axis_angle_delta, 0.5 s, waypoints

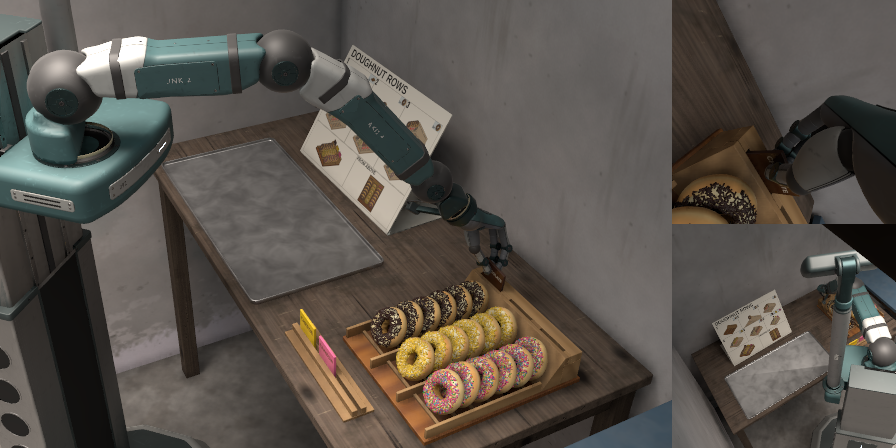R 722 307 885, 29 -23 -93, 62 78 0, 0, tips 16 39 124, 21 55 125, 4 53 125. Base. Camera 836 -1046 1903, -25 78 -57, 95 31 1

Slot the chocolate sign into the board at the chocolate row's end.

position: -0.2 0.2 -0.6; rotation: -0.78 0.27 0.56 0.8; thumb: 0.1 1.5 -0.6; index: -0.1 -0.8 -0.4; middle: 0.1 -0.5 -0.3
base: 0.0 0.0 0.0
